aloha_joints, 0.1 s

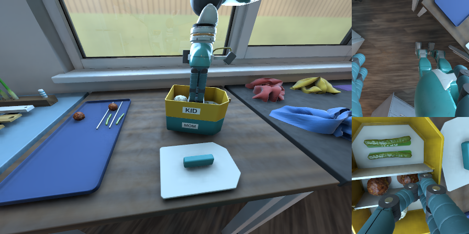R joints 54 89 -56 119 95 -74 -81, 347 -334 100, -9 12 -99, -54 83 15, 0, tips 0 17 141, 12 20 157, -12 20 157. L joints 125 88 -73 121 -50 104 -24, 298 239 424, 0 0 -100, 0 -100 0, 126, tips 0 75 145, 12 -74 147, -12 -74 147. Torso joints 477. Base. Head -46 36. Camera 169 -63 266, 57 -58 -58, -72 -70 0
[2.190, 1.533, -1.272, 2.115, -0.872, 1.815, -0.413, 1.00, 0.000, 0.075, 0.145, 0.012, -0.074, 0.147, -0.012, -0.074, 0.147, 0.937, 1.549, -0.978, 2.074, 1.652, -1.300, -1.416, 0.00, 0.000, 0.017, 0.141, 0.012, 0.020, 0.157, -0.012, 0.020, 0.157, 0.477, 0.000, 0.000, 0.000, -0.799, 0.622]

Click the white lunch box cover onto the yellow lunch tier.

[2.190, 1.533, -1.272, 2.115, -0.872, 1.815, -0.413, 1.00, 0.000, 0.075, 0.145, 0.012, -0.074, 0.147, -0.012, -0.074, 0.147, 0.934, 1.550, -0.979, 2.062, 1.653, -1.298, -1.430, 0.00, 0.000, 0.035, 0.125, 0.012, 0.013, 0.157, -0.012, 0.014, 0.157, 0.477, 0.000, 0.000, 0.000, -0.799, 0.622]
